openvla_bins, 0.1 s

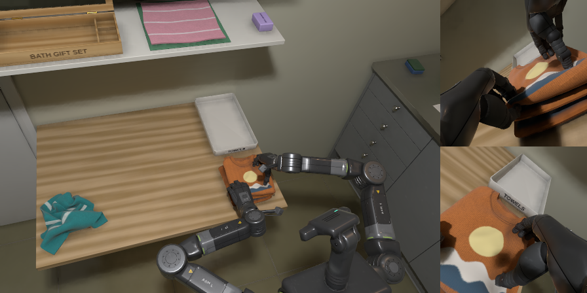R 168 111 1458, -19 65 74, -35 -74 57, 84, tips 16 -3 124, 21 96 126, 4 96 125, -13 97 122, -28 97 106. L 78 187 1397, -18 15 97, 22 97 -11, 7, tips 16 -41 121, 21 -62 124, 5 -64 124, -12 -61 121, -27 -63 110. Base. Camera 1244, 9 -63 -77

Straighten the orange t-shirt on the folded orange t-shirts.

128 128 128 128 128 128 221 128 128 128 128 128 128 128 128 128 128 128 128 128 128 128 128 128 128 128 128 128 0 128 128 127 128 129 128 128 129 128 128 129 128 128 128 128 128 128 128
